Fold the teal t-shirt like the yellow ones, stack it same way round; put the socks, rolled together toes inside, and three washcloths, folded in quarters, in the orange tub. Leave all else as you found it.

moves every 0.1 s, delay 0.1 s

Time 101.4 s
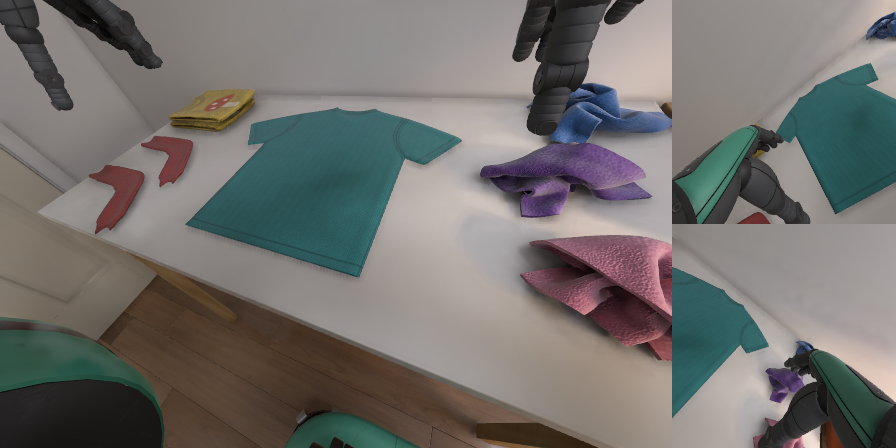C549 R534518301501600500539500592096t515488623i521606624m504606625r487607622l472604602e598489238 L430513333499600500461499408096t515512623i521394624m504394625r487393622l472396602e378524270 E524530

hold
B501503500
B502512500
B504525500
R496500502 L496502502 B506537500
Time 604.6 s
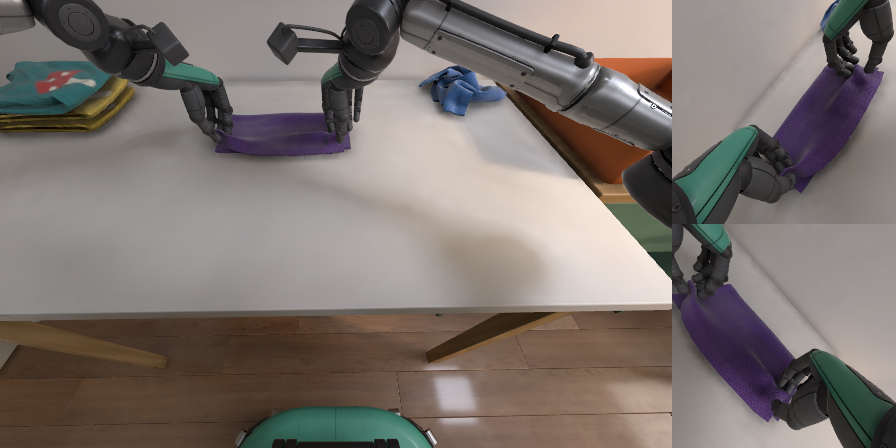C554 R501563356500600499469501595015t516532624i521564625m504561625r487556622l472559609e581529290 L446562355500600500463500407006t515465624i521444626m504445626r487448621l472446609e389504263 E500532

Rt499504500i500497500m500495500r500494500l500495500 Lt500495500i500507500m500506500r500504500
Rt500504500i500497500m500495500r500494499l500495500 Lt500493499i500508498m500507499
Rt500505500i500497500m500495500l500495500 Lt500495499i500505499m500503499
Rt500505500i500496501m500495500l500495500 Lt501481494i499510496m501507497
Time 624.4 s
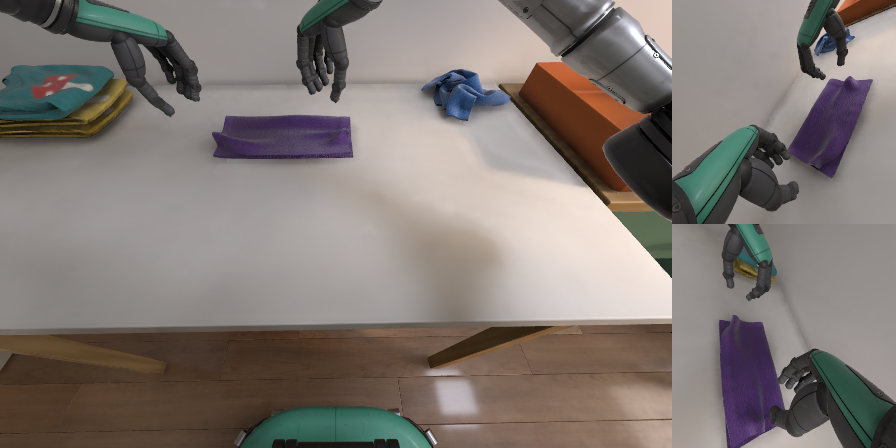C554 R495545360500600500426500567032t515523624i521570625m504571625r487571622l473573609e573525291 L437545353504600506447507415032t515477625i521430625m504429625r488429622l472428609e383506254 E500532

B516503500
hold
hold
hold
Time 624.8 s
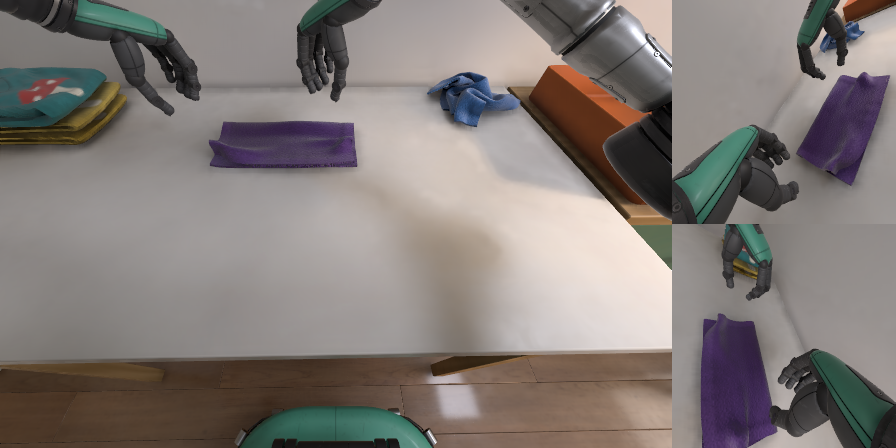C554 R495545360500600500426500567032t515523624i521570625m504571625r487571622l473573609e573525292 L437546352504600505447506415032t515477625i521430625m504429625r488429622l472428609e383506255 E500532

hold
hold
hold
hold
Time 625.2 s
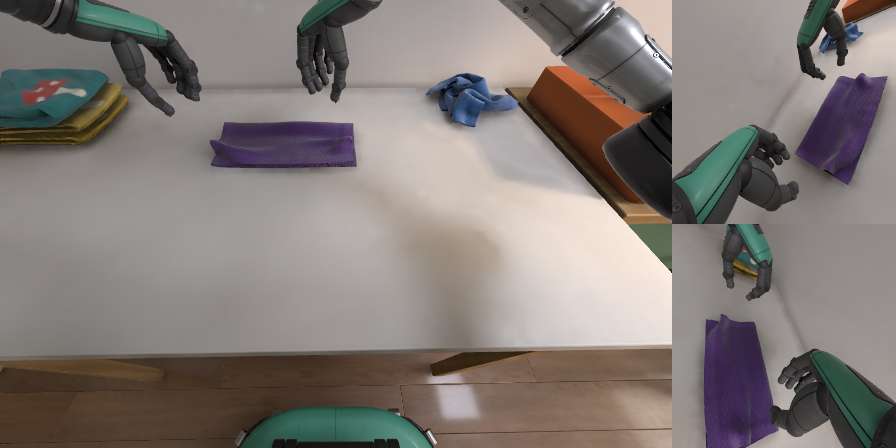C554 R495545360500600500426500567032t515523624i521570625m504571625r487571622l473573609e573525292 L437546353504600506447507415032t515477625i521430625m504429625r488429622l472428609e383506255 E500532

hold
hold
hold
R495500499500496500500t500497500i500503500m500503500r500503500l500503500
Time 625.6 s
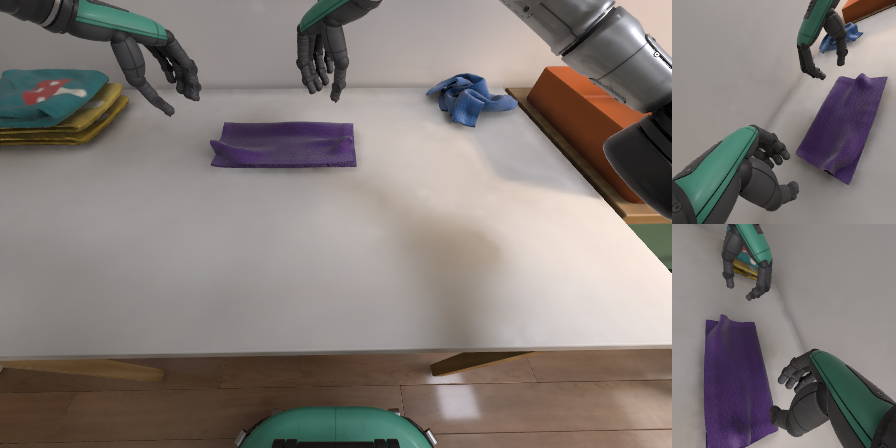C554 R495545360500600500426500567032t515523624i521570625m504571625r487571622l473573609e573525292 L437545353504600506447507415032t515477625i521430625m504429625r488429622l472428609e383506255 E500532

R491500497500492500500t500494500i500506500m500506500r500506500l500506500
R487501496500490500500
R486502496500488500500
R485503496500486500500
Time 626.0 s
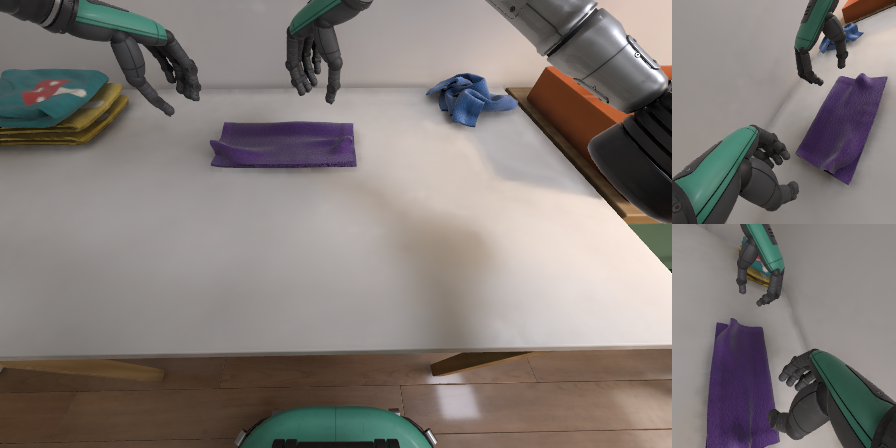C554 R491546359500600500419500558043t515518624i521576625m504576625r487576622l473579609e570525293 L437545353504600506447507415032t515477625i521430625m504429625r488429622l472428609e383506255 E500532

R484504496500485500500
R484505495500485500500
R484506495500484500500
R485507495500484500500
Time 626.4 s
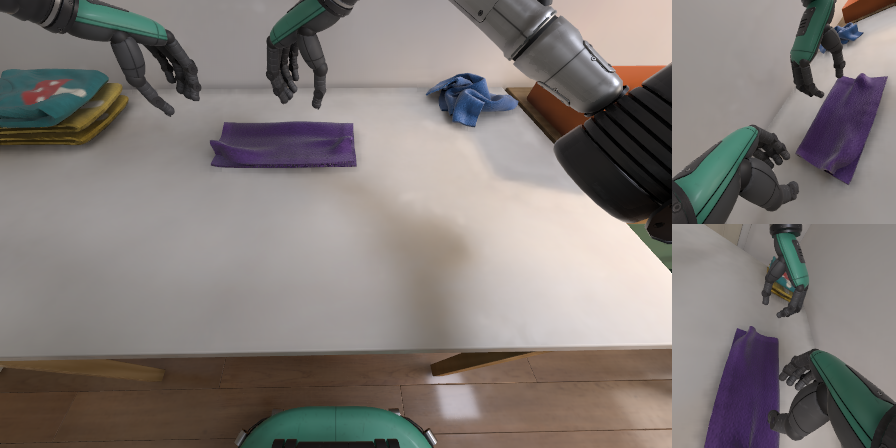C554 R484548357500600500408500538044t515517624i521576625m504577625r487577622l473579609e564526294 L437545353504600506447507415032t515477625i521430625m504429625r488429622l472428609e383506255 E500532

R485509495500484501500
R486511495500484501500
R488513495500485501500
R491514496500487501500
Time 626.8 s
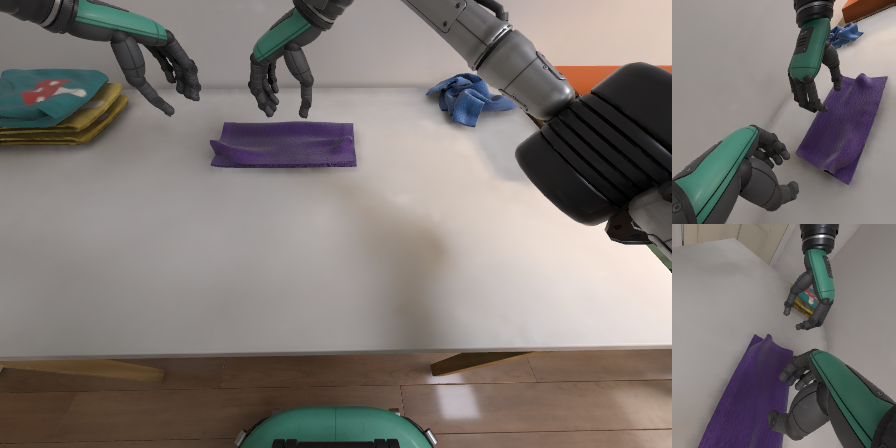C554 R478552355499600500401499515044t515517624i521576625m504577625r487577622l473579609e556528295 L437545353504600506447507415032t515477625i521430625m504429625r488429622l472428609e383506255 E500532

R494516498500489501500
R497518499500492501500
R499519499500496500500
R500512500
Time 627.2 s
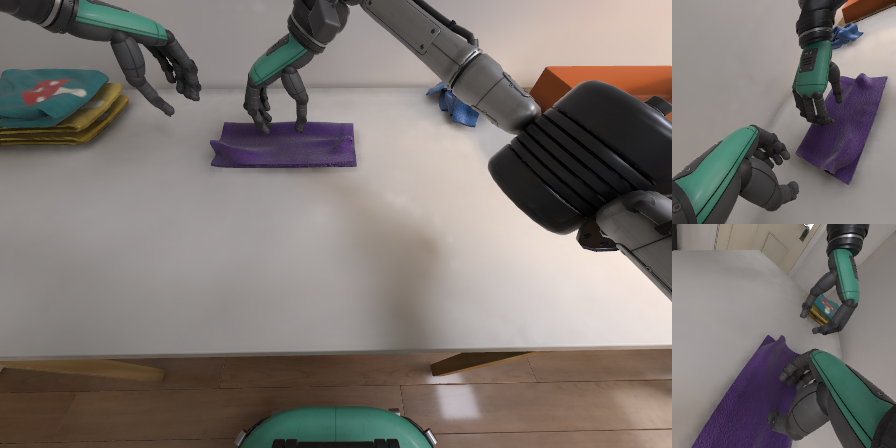C554 R476560355498600500400498501044t515517624i521576625m504577625r487577622l473579609e551530294 L437545353504600506447507415032t515477625i521430625m504429625r488429622l472428609e383506255 E500532

hold
hold
hold
hold
R500501500
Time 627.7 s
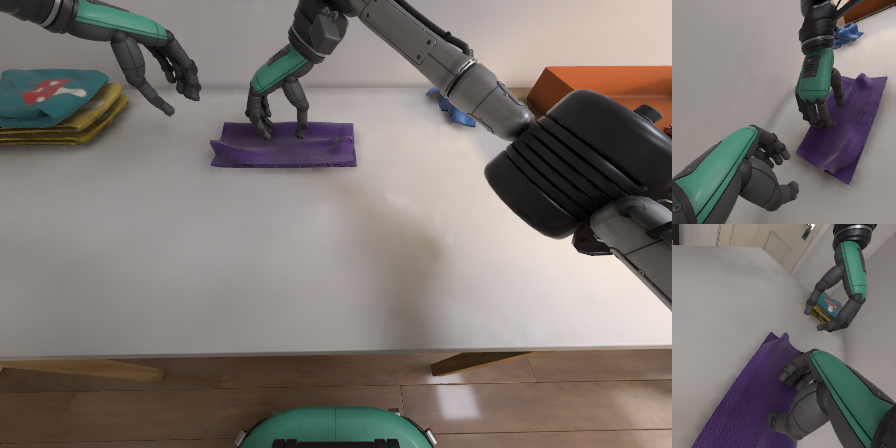C554 R476562355498600500400498500044t515517624i521576625m504577625r487577622l473579609e551532294 L437545353504600506447507415032t515477625i521430625m504429625r488429622l472428609e383506255 E500532

R500502500
R500502499
R500502499
R500502500
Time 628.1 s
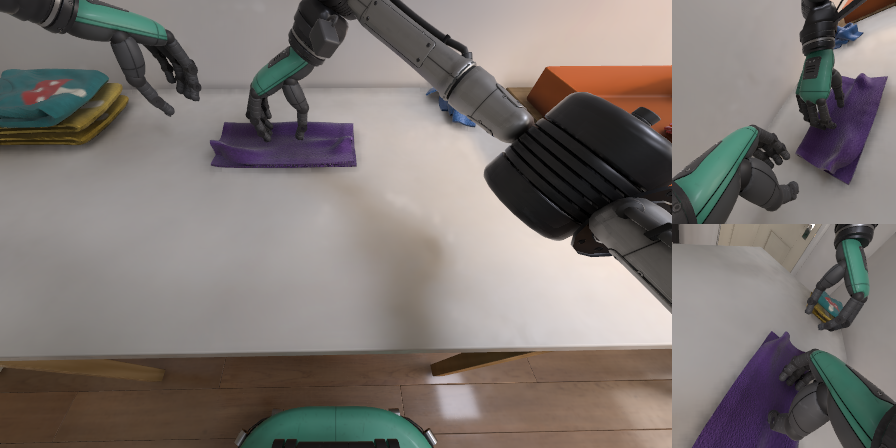C554 R476563354498600500400498501044t515517624i521576625m504577625r487577622l473579609e551532294 L437545353504600506447507415032t515477625i521430625m504429625r488429622l472428609e383506255 E500532

R500503500
R500503500
R500502500
R500502500
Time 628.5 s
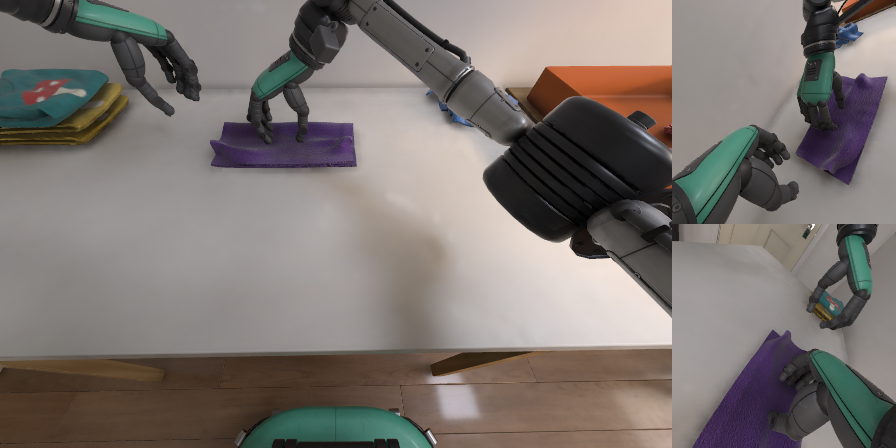C554 R476564355498600500400498501044t515517624i521576625m504577625r487577622l473579609e551533294 L437545353504600506447507415032t515477625i521430625m504429625r488429622l472428609e383506255 E500532

R500503500t500500501
hold
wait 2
Rt500506500i500495500m500495500r500495500l500494500
hold
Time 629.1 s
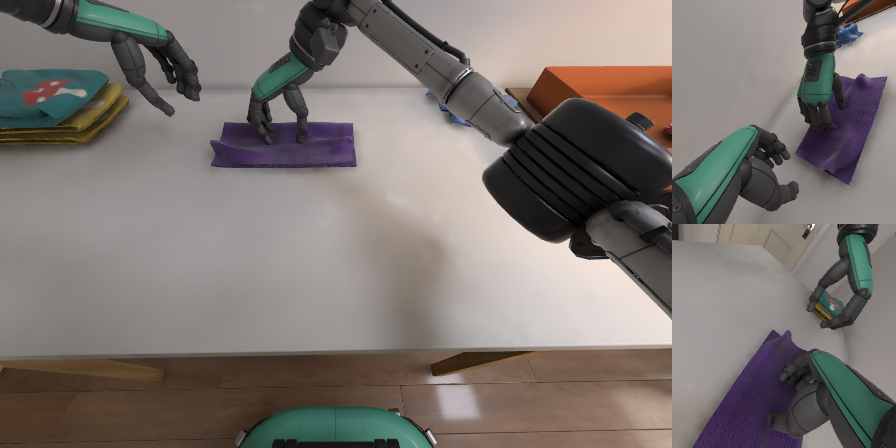C554 R475564355498600500400498501044t515517625i521576625m504576625r487577622l473579609e551533294 L437545353504600506447507415032t515477625i521430625m504429625r488429622l472428609e383506256 E500532

R500503500i500495500r500495500l500494500
Rt500506499i500495500m500496500r500495500l500494500
Rt500506499i500495500m500496500r500495500l500495500
R501502500i500494500m500496501r500495500l500495500
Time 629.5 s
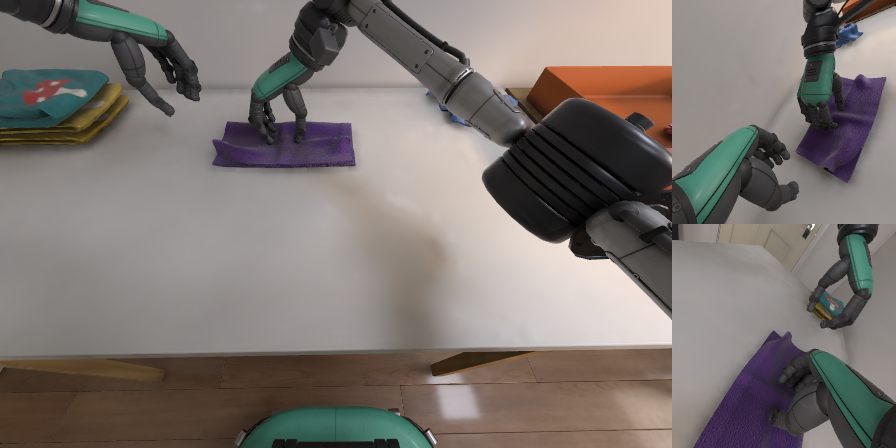C554 R475564355498600500400498501035t515521625i521571626m504572625r487571622l473572609e551533294 L437545353504600506447507415032t515477625i521430625m504429625r488429622l472428609e383506256 E500532

Rt500504500i500494500m500496500r500495500l500495500
R501503500t500504500i500494500m500495500r500495500l500495500
Rt500504500i500494500m500495500r500495500l500495500
Rt500505500i500493499m500495500r500494500l500496500
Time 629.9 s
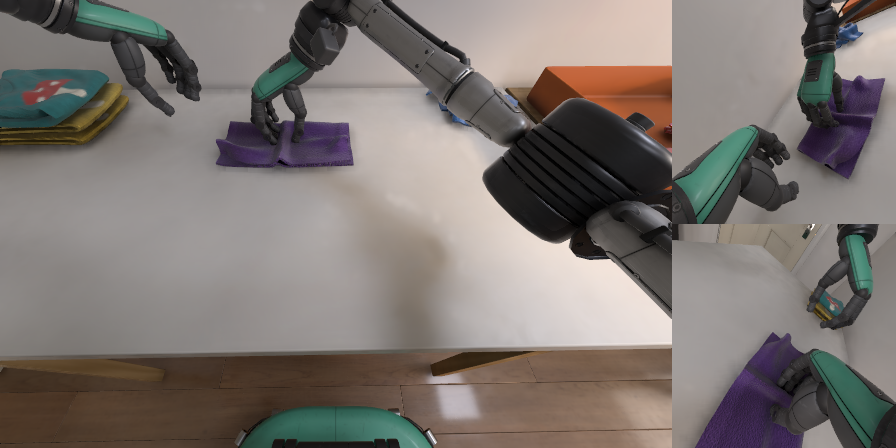C554 R475564355498600500400498501025t515526624i521565626m504566625r487565622l473565609e551533294 L437545353504600506447507415032t515477625i521430625m504429625r488429622l472428609e383506255 E500532

Rt500505500i500493499m500495500r500494500l500496500
Rt500505500i500494500m500495500r500494500l500496500
Rt500506500i500495500m500496500r500494500l500496500
Rt500507500i500494500m500495500r500494500l500496500
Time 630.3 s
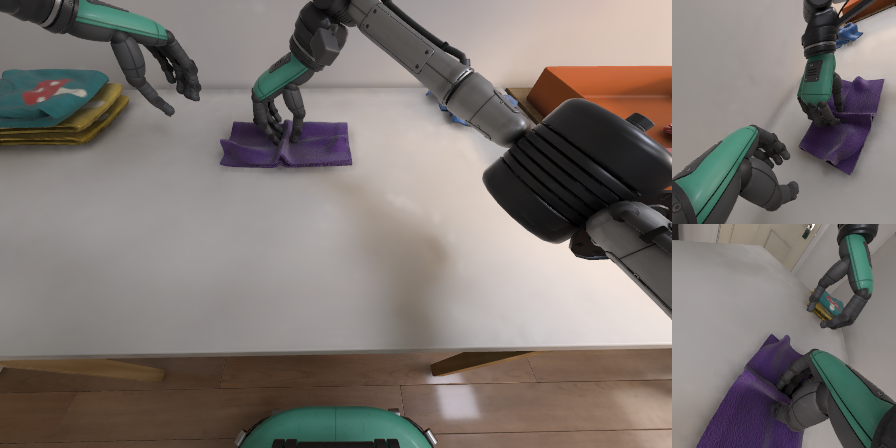C554 R475564355498600500400498501016t515529625i521559626m504560625r487558622l472560609e551533294 L437545353504600506447507415032t515477625i521430625m504429625r488429622l472428609e383506256 E500532

R500503500t500508499i500492499m500495500r500494500l500496500
Rt500504499i500492499m500495500r500494499l500496500
R501503500i500496499m500494500r500494499l500495500
Rm500494500l500495500
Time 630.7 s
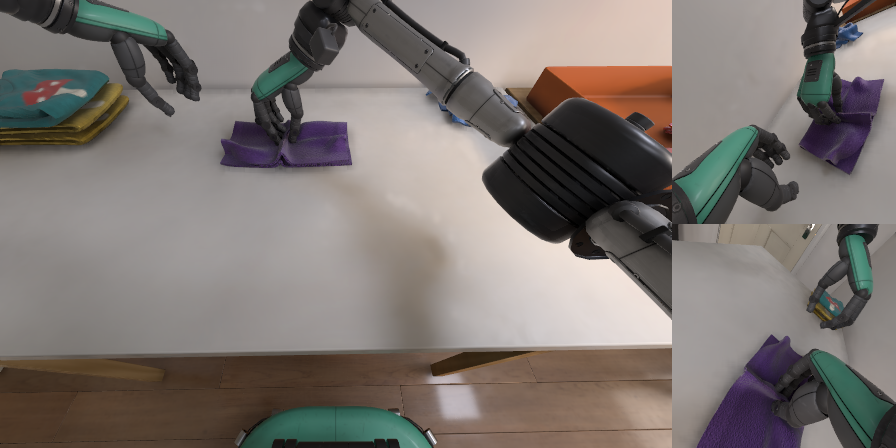C554 R475564355498600500400498501010t515531625i522556627m504557626r487552622l472556609e551533294 L437545353504600506447507415032t515477625i521430625m504429625r488429622l472428609e383506256 E500532

Rm500494499l500495500
Rt501505499i499496499m500497499
Rt502518495i499489496m500495497
Rt504530489i498482493m500492495
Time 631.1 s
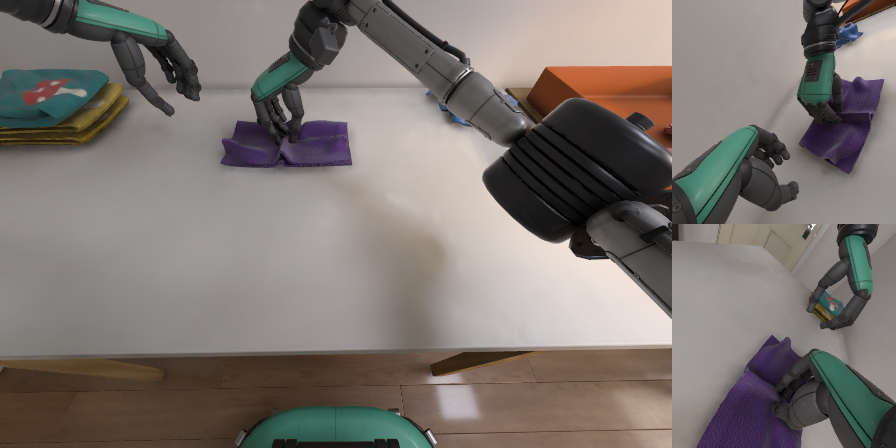C554 R475564355498600500400498500009t514530625i522555626m504553627r487547621l472549609e551533294 L437545353504600506447507415032t515477625i521430625m504429625r488429622l472428609e383506256 E500532

Rt505538482i498478490m501489494
R501502500
Rm501488494
R501503500i498478490
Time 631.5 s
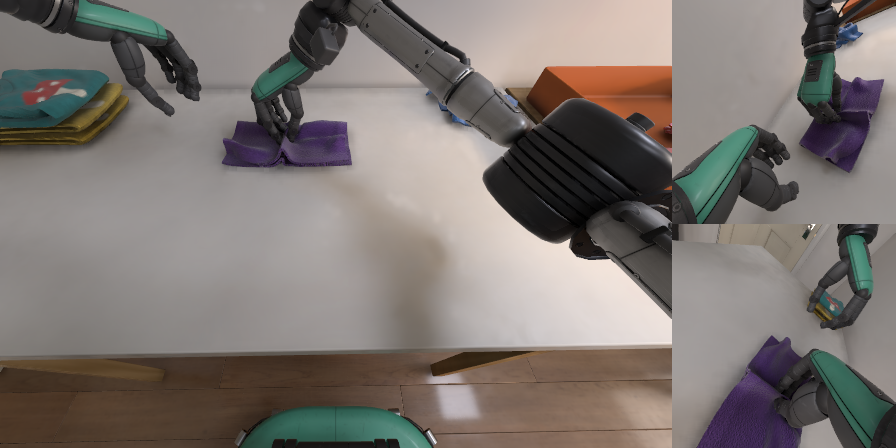C554 R475564355498600500400498501003t513535624i521553626m505554626r487547621l472549609e551533294 L437545353504600506447507415032t515477625i521430625m504429625r488429622l472428609e383506255 E500532

Rt506535484m500487494
Ri498478490
Rt506535483
R500503500i497478490m500486493
Rt506535483
hold
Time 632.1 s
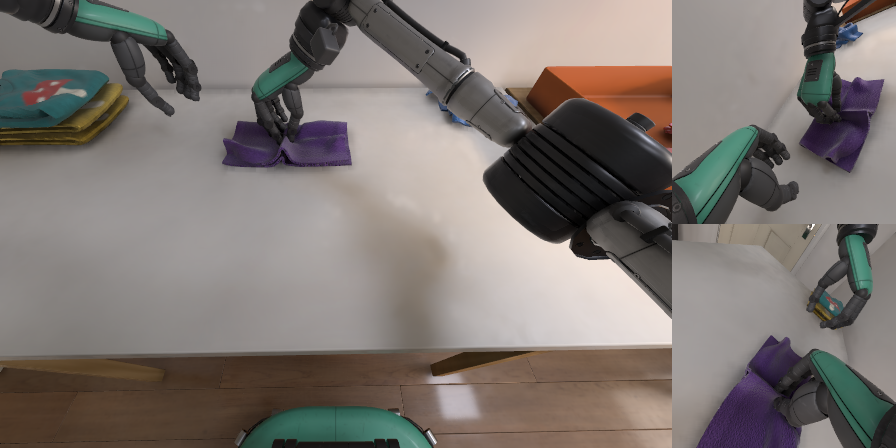C554 R475564355498600500400498501003t514536624i521553626m506554627r487547622l472549609e551533294 L437545353504600506447507415032t515477625i521430625m504429625r488429622l472428609e383506256 E500532

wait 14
R500495500
R500490500
R500486499500499501500
R500483499i498478490m498485493
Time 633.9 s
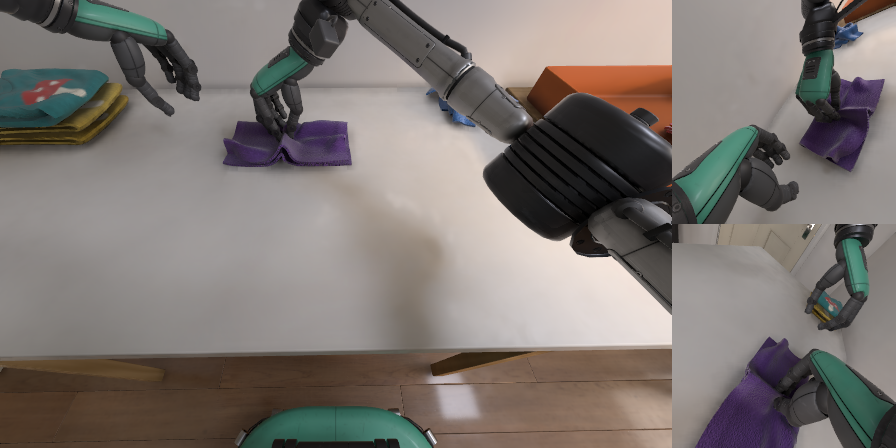C554 R475563355498600500400498501003t514536624i521553626m507555627r487547622l472549609e550532294 L437545353504600506447507415032t515477625i521430625m504429625r488429622l472428609e383506255 E500532

R501479499
R500477499500500501500t506536483
R500476499500501502500i497477490
R501476499500501502500m504485493
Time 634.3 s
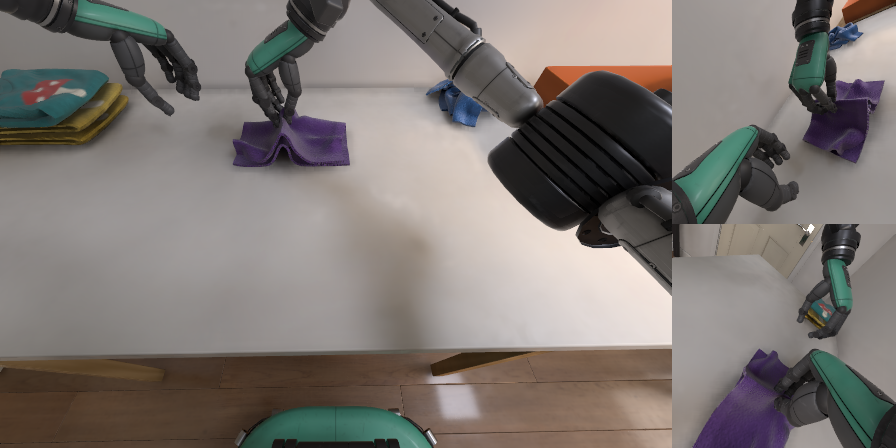C554 R476554355497600500400497500002t513536624i522552626m501554627r487547621l472549609e550528294 L437545353504600506447507415032t515477625i521430625m504429625r488429622l472428609e383506255 E500532

R503474499500502503500t507537482i497477489
R504473499500503504500m502484492
R505473498500503504500
R506474498500503504500
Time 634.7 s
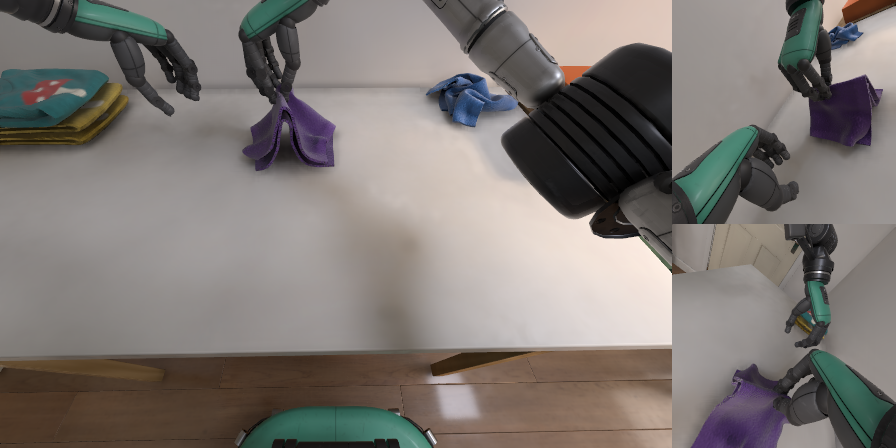C554 R476544354493600500400493502002t514536624i522551626m509555628r487547621l472549609e551525294 L437545353504600506447507415032t515477625i521430625m504429625r488429622l472428609e383506255 E500532

R506475498500503505500
R507477497500504505500e515495500
R510479497500507505500
R513480497501509505500
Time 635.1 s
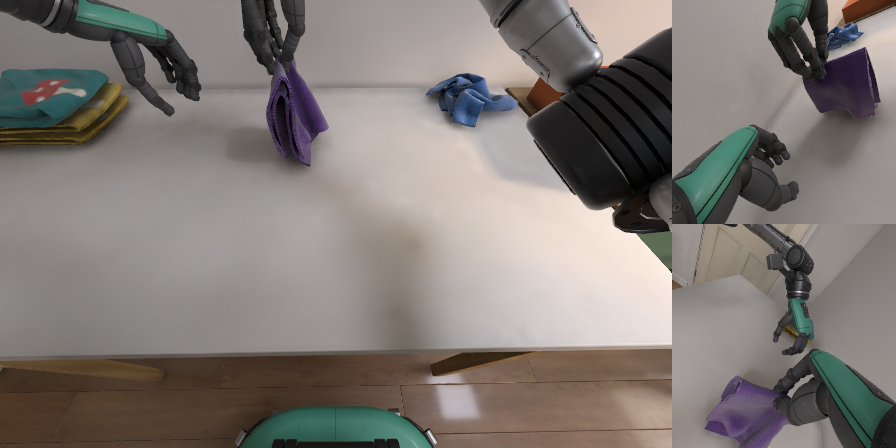C554 R479532353485599501401485508002t514536624i522552626m509555628r487547621l472549609e556522294 L437545353504600506447507415032t515477625i521430625m504429625r488429622l472428609e383506255 E500532

R515482496501508505500
R516483496501508505500
R516486496501508504500
R515488497500507504500
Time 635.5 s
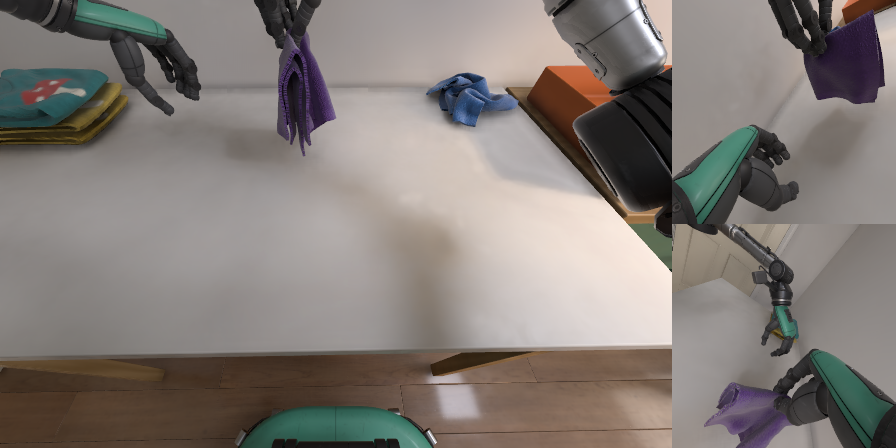C554 R485524352478598505405478520002t514536624i522552626m509555628r487547622l472549609e566524294 L437545353504600506447507415032t515477625i521430625m504429625r488429622l472428609e383506255 E500532

R514489497500506503500
R513491497500505503500
R508495498t506536482
hold
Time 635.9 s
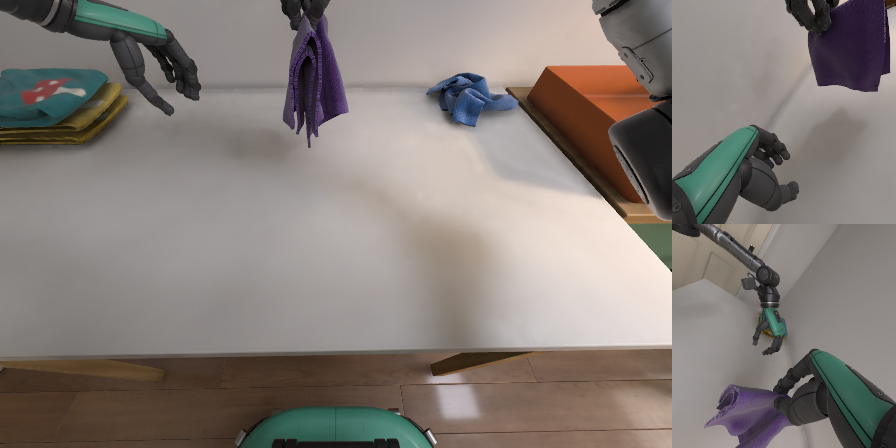C554 R491519351474596508408473529002t513537624i522552626m510555628r487547622l472549609e574525292 L437545353504600506447507415032t515477625i521430625m504429625r488429622l472428609e383506255 E500532

hold
hold
hold
hold
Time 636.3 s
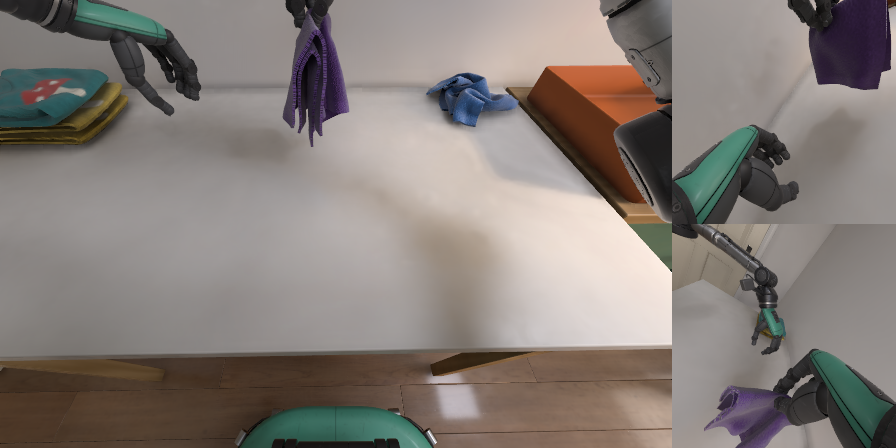C554 R491519351474596508408473530002t513537624i522552626m510555628r487547622l472549609e574525292 L437545353504600506447507415032t515477625i521430625m504429625r488429622l472428609e383506255 E500532

hold
hold
hold
hold
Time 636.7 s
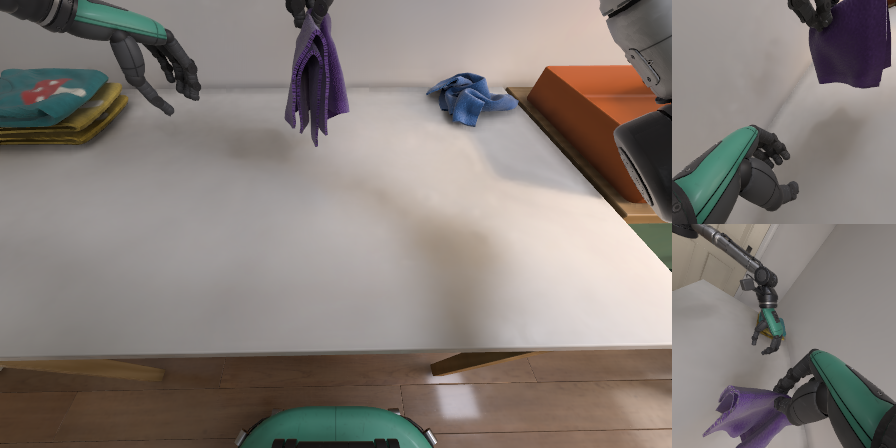C554 R491519351474596508408473530002t513537624i522552626m510555628r487547622l472549609e574525292 L437545353504600506447507415032t515477625i521430625m504429625r488429622l472428609e383506255 E500532

hold
B500497499
B499487498
B498472496
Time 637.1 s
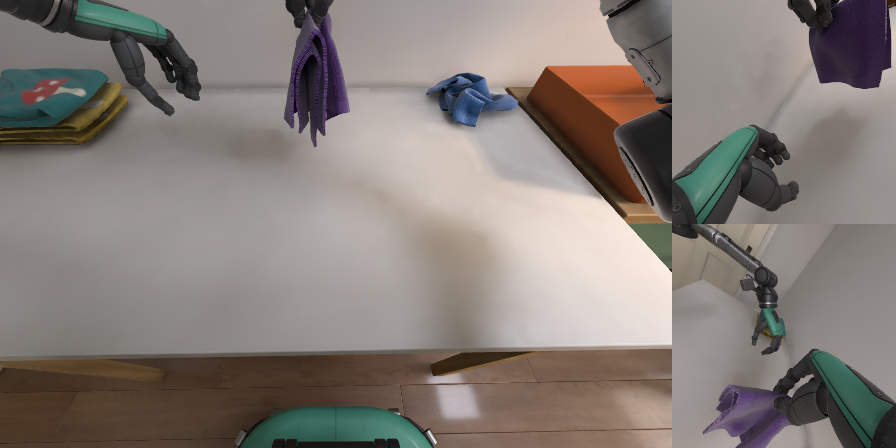C554 R491519351474596508408473529002t513537624i522552626m510555628r487547622l472549609e574525292 L437545353504600506447507415032t515477625i521430625m504429625r488429622l472428609e384506255 E500532

B498458494
B498448492
B497442492
B496440492
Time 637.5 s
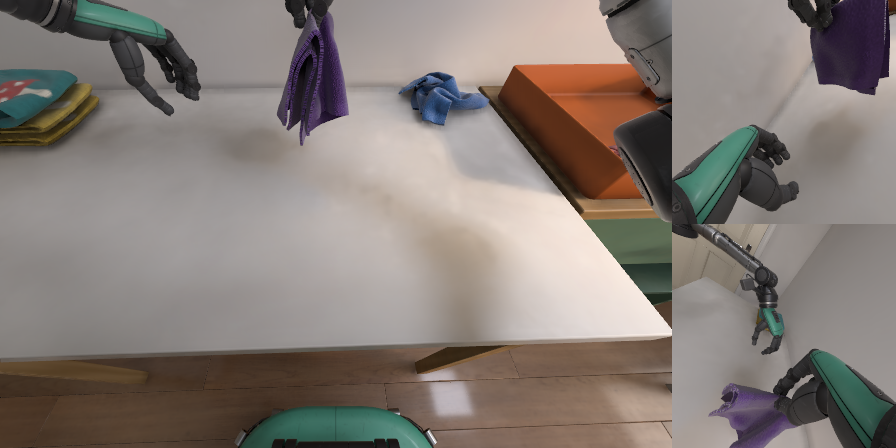C554 R491519351474596508408473530002t513537624i522552626m510555628r487547622l472549609e574525292 L437545353504600506447507415032t515477625i521430625m504429625r488429622l472428609e383506255 E500532

B496442492
B497447492
B498457493
B499469495
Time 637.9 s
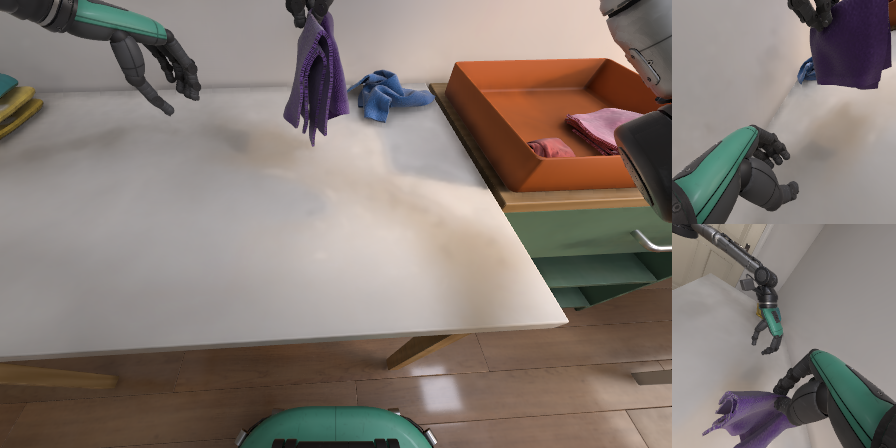C554 R491519351474596508408473529002t513537624i522552626m510555629r487547622l472549609e577525292 L437545353503600506447507415032t515477625i521430625m504429625r488429622l472428609e386506256 E500532

B499483497
hold
R496499499
hold
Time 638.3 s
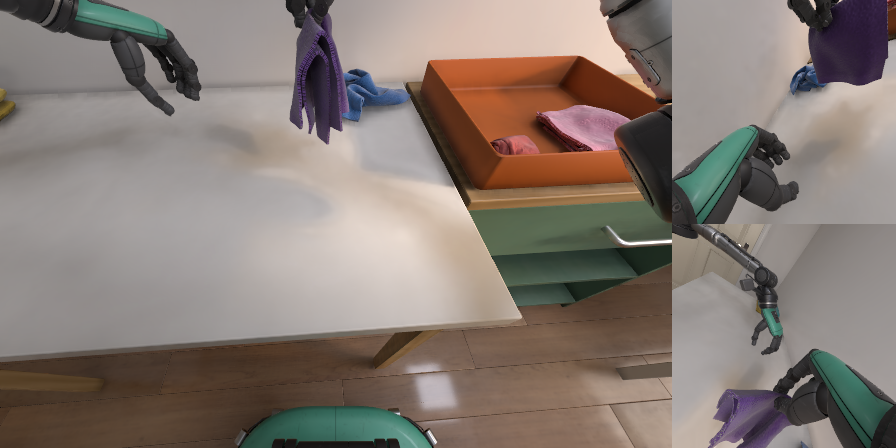C554 R491519351473596508409472530002t513537624i522552626m510555629r487547622l472549609e573525292 L437545353503600506447507415032t515477625i521430625m504429625r488429622l472428609e383506255 E500532

hold
hold
hold
hold
